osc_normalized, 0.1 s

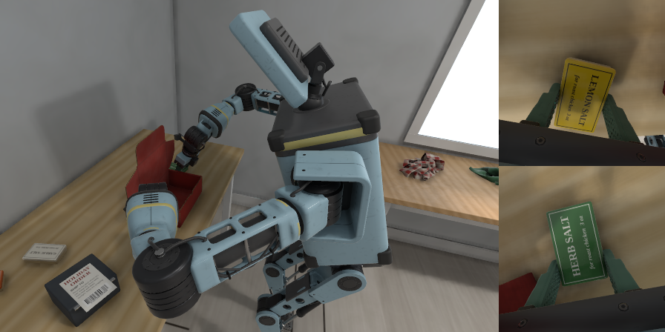R 571 -188 28, 37 -10 -92, -24 -97 1, 55. L 466 226 31, 1 -1 -100, -31 -95 0, 55. Base. Camera 159 728 716, 10 -84 -54, -98 -19 11

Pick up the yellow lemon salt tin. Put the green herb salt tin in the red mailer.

[-0.078, -0.004, 0.109, 0.001, 0.005, 0.021, 0.23, 0.002, 0.000, 0.078, -0.001, -0.003, 0.028, 0.24, 0.000, 0.000, 0.000]
